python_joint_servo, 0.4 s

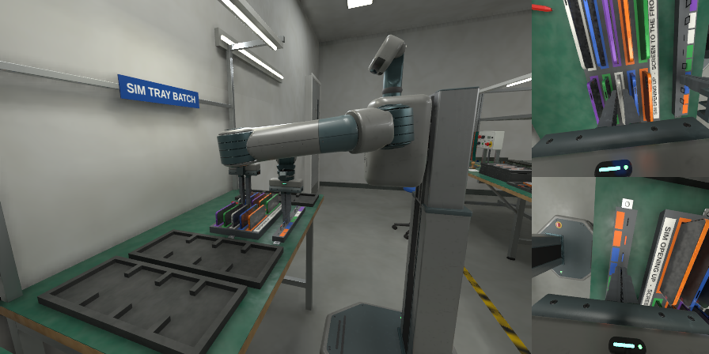R joints 84 1 -100 109 -99 83 19, 420 111 841, 0 0 -100, 100 1 0, 2. L joints 83 29 -86 100 84 -91 -19, 604 110 900, 0 0 -100, -100 0 0, 14. Torso joints 683. Base. Camera 152 997 1193, 37 -91 -19, -93 -37 -2
right.servo_j([1.470, 0.016, -1.742, 1.909, -1.730, 1.445, 0.336])
right.gripper.move(0.002)
left.servo_j([1.457, 0.503, -1.508, 1.750, 1.467, -1.592, -0.324])
left.gripper.move(0.014)
torso.move(0.683)
base.move(0.000, 0.000, 0.000)

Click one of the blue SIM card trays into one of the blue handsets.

right.servo_j([1.525, 0.031, -1.704, 1.942, -1.667, 1.465, 0.343])
right.gripper.move(0.000)
left.servo_j([1.453, 0.488, -1.510, 1.695, 1.461, -1.584, -0.364])
